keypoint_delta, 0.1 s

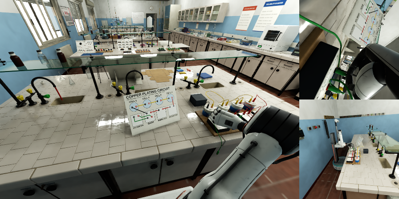R 501 587 625, 16 29 94, -98 -4 17, 0, tips 24 57 154, 26 75 156, 9 63 92, -14 60 81, -31 59 74. Base. Camera 1599, 0 58 81, 100 0 0

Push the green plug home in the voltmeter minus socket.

R500501500504500500495500501t501490500i499511500m500499508r500497512l501497510 B500500500
